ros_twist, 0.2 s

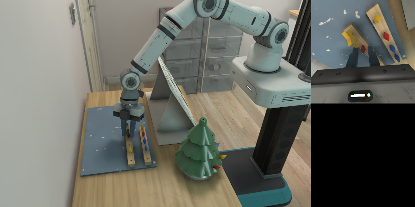R 712 203 848, 11 19 -98, -86 51 0, 24. Base. Camera 732 964 1494, -14 -82 -56, -99 17 0

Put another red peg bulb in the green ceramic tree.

twist: {linear: {x: 0.002, y: 0.001, z: -0.029}, angular: {x: 0.00, y: 0.00, z: 0.00}}
gripper: {position: 0.024}
cmd_vel: {linear: {x: 0.000, y: 0.000}, angular: {z: 0.00}}
